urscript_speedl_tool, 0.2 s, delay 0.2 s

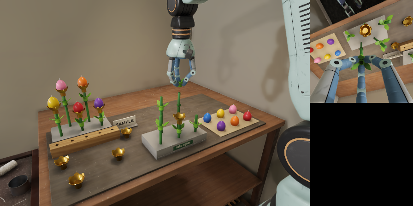R 84 219 665, 0 100 0, -93 0 36, 11, tips 0 -14 146, 12 7 146, -11 6 146. Base. Camera 452, -1 41 91, 100 2 0

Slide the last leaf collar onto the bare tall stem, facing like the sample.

speedl(in_tool([0.000, 0.000, 0.056, 0.00, 0.00, 0.00]), a=5)
rq_move(255)
set_thumb([0.000, 0.000, 0.000])
set_index([0.000, 0.000, 0.000])
set_middle([0.000, 0.000, 0.000])
set_base([0.000, 0.000, 0.00])
